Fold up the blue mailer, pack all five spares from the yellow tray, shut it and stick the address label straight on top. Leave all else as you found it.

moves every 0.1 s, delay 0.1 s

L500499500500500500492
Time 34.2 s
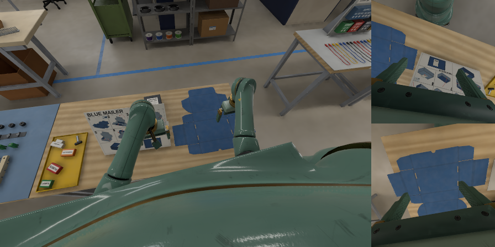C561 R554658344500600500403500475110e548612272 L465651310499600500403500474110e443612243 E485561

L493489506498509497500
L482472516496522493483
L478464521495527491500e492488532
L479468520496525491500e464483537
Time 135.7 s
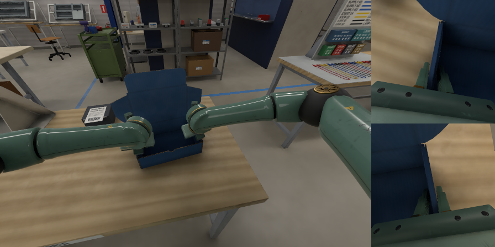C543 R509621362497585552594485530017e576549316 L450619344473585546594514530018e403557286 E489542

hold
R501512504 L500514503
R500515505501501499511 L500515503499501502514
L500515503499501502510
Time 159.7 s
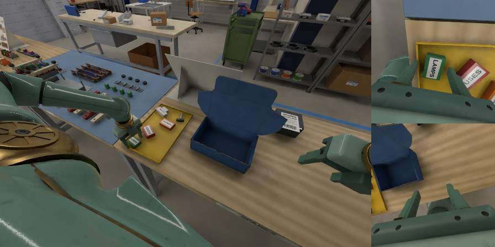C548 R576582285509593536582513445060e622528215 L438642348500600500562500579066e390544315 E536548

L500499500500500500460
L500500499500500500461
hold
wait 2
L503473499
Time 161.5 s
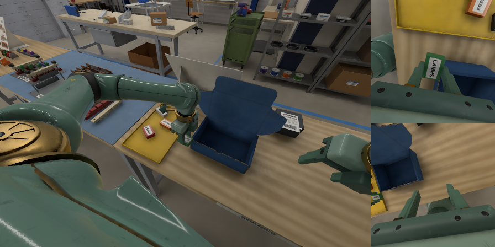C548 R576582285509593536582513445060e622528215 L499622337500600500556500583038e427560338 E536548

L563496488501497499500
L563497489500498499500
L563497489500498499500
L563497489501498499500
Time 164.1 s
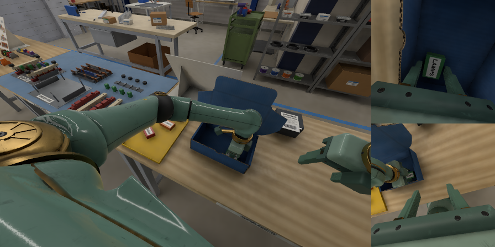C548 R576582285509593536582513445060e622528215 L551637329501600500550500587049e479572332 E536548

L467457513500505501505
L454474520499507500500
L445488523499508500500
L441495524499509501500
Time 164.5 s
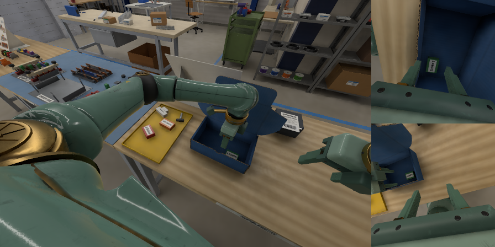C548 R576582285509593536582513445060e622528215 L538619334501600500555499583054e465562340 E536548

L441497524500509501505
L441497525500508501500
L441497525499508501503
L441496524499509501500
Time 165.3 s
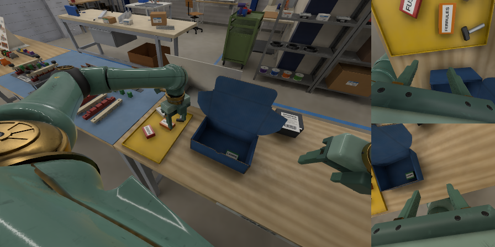C548 R576582285509593536582513445060e622528215 L487617356500600500575500566065e418556335 E536548

L442518514500508500503
L443521512500509500500
L447521511501508501500
L466513507501505501500
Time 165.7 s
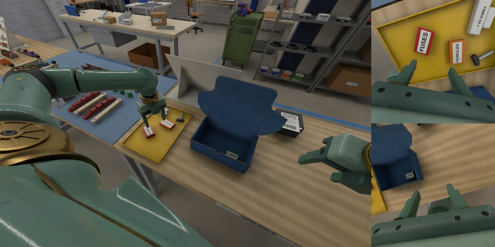C548 R576582285509593536582513445060e622528215 L461624362501600499583500555071e401552326 E536548

hold
L500500500500500500500
L501499499
L500502499
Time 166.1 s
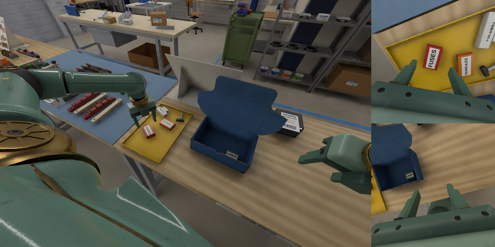C548 R576582285509593536582513445060e622528215 L453627364500600500586500551071e398550323 E536548

L499514499
L498526498
L498531499
L499531499
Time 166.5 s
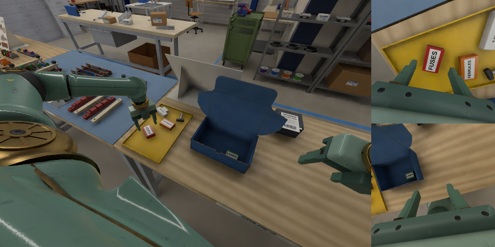C548 R576582285509593536582513445060e622528215 L452633364500600500586500552071e399552324 E536548

L499522499
L500511499
L500504499
hold
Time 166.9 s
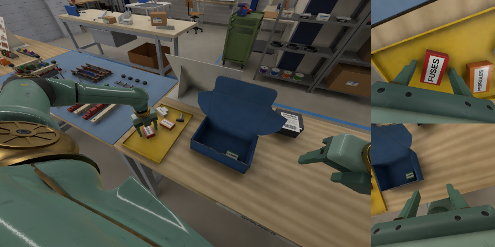C548 R576582285509593536582513445060e622528215 L452643364500600500586500552071e401556325 E536548

hold
L500499500500500500460
L500499500500500500460
L500499500500500500460
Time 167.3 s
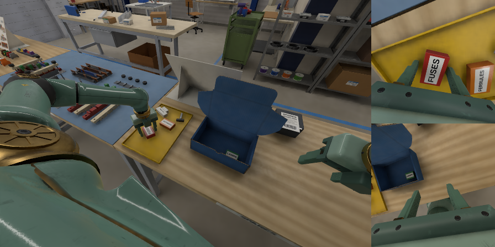C548 R576582285509593536582513445060e622528215 L452644364500600500586500551063e401556325 E536548

L500500500500500500490
L500499500500500500490
L500499500500500500490
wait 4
L501474499
L505450498500499500500
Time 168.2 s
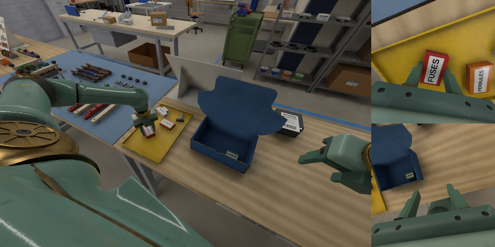C548 R576582285509593536582513445060e622528215 L452644364500600500586500551044e401556325 E536548

L522452493500496500500
L541467488500492500500
L553482485499490501500
L558492484499489500500
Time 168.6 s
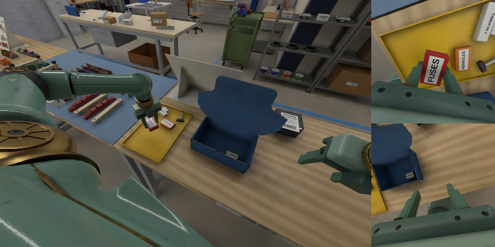C548 R576581285509593536582513445060e622528215 L462626361500600501582499557044e401552326 E536548

L559495483500489500500e540514522
L559495482500489500500
L559495483500489500500
L558496483500489500500
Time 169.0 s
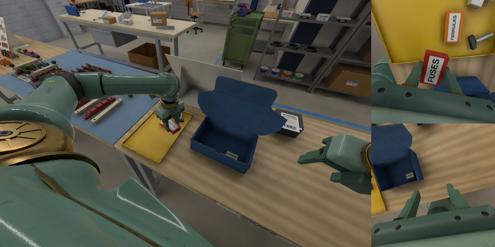C548 R576582285509593536582513445060e622528215 L488623354500600500571500570044e419559335 E536548

L559496483500489499500
L558495483500489499500
L558495483501489500500
L554495484501489500500
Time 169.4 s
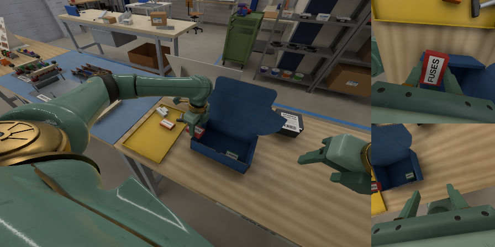C548 R576582285509593536582513445060e622528215 L513622346500600499558501581044e442563341 E536548

L534497490
L511498497500498499500
hold
hold
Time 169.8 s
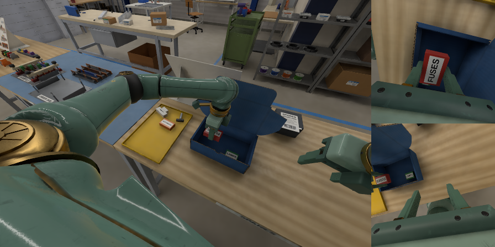C548 R576582285509593536582513445060e622528215 L528620342499600500550500587044e456563341 E536548

hold
L500500499
L499507500
L497520501
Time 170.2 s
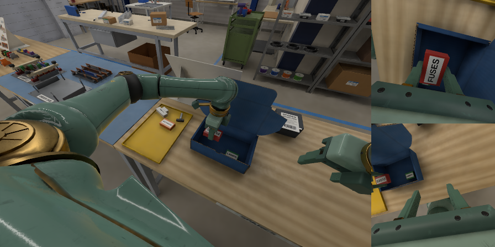C548 R576582285509593536582513445060e622528215 L528620342500600500550500587044e456563341 E536548

L498530501
L499532500
L499532499
L499532499
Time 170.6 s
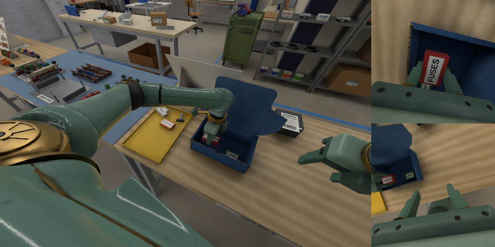C548 R576582285509593536582513445060e622528215 L528630343500600499550501587044e456569339 E536548

L499526499
L500517500
L500508500500500500514
L499503500500500500510
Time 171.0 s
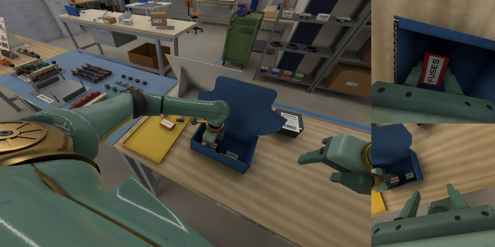C548 R576582285509593536582513445060e622528215 L528643343500600500550500587044e457575336 E536548

hold
L500499499
hold
hold
hold
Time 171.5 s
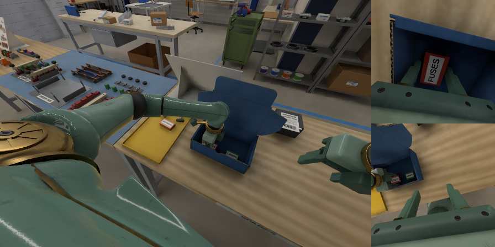C548 R576582285509593536582513445060e622528215 L528644342500600500550500587054e457575336 E536548

L500472500
L497446502500500500503
L485443508500500499500
L471454515499501498503
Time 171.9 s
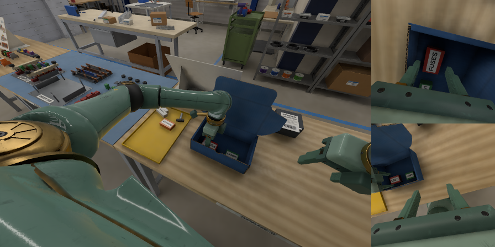C548 R576582285509593536582513445060e622528215 L527630343501600500550500587057e455570339 E536548

L457473523498501498500
L448490528497502498504
L445499530497502497500
L444502532498502497503
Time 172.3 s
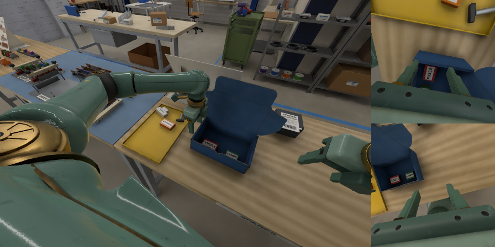C548 R576582285509593536582513445060e622528215 L511620352504600498552500586064e437562340 E536548

L446507533498502497500
L449511535498502497504
L451515538498502497500
L456516536498502497500
